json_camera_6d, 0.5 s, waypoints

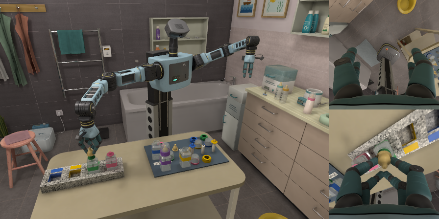R -354 194 1011, 1 91 42, -97 -9 21, 20, tips 18 -18 130, 19 19 131, -19 4 131, -19 -7 131. L 583 -255 1461, 0 91 42, -30 40 -86, 112, tips 19 66 131, 19 -66 131, -19 -66 131, -19 66 131. Base. Camera 757, 0 -91 -42
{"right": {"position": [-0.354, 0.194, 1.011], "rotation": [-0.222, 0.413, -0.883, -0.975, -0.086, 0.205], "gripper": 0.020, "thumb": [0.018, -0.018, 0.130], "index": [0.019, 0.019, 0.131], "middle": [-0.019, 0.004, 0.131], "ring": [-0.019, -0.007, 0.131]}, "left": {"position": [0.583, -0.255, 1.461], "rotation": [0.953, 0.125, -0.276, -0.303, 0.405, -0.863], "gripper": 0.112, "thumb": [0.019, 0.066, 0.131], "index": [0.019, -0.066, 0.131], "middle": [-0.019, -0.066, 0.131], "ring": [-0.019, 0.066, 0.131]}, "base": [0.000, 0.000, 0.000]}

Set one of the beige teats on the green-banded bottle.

{"right": {"position": [-0.354, 0.211, 1.019], "rotation": [-0.222, 0.415, -0.882, -0.975, -0.094, 0.201], "gripper": 0.005, "thumb": [0.018, -0.010, 0.128], "index": [0.019, 0.006, 0.127], "middle": [-0.019, -0.009, 0.124], "ring": [-0.019, 0.007, 0.125]}, "left": {"position": [0.583, -0.255, 1.461], "rotation": [0.953, 0.125, -0.276, -0.303, 0.405, -0.863], "gripper": 0.112, "thumb": [0.019, 0.066, 0.131], "index": [0.019, -0.066, 0.131], "middle": [-0.019, -0.066, 0.131], "ring": [-0.019, 0.066, 0.131]}, "base": [0.000, 0.000, 0.000]}
